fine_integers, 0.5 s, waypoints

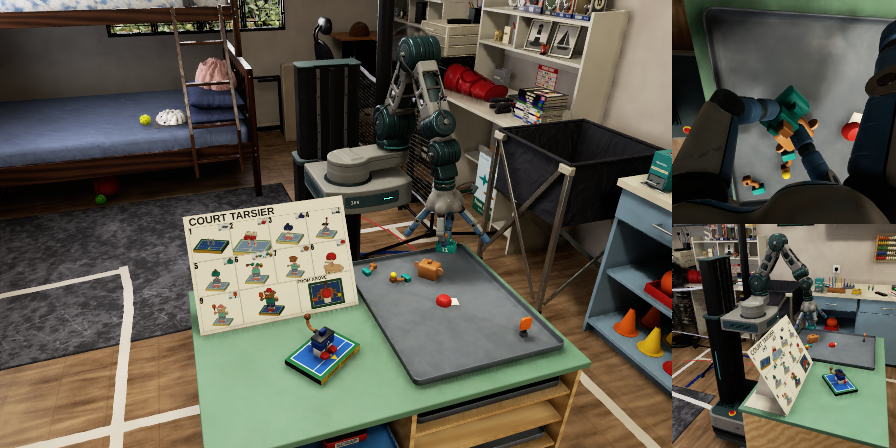R 371 198 107, 11 7 -99, 73 -68 4, 21, tips 0 -20 156, 115 0 145, 0 20 157, -115 0 146. Base. Camera 1481 -499 839, -84 27 -47, 31 95 0
37064,19787,10727,-28556,-12455,-2087,2119,0,-1983,15588,11535,0,14543,0,2036,15704,-11464,0,14598,0,0,0

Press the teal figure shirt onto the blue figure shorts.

42829,9417,13895,-27010,-17137,-4506,619,0,133,14346,10343,0,15294,0,-1432,13316,-10427,0,15317,-4,-1,0
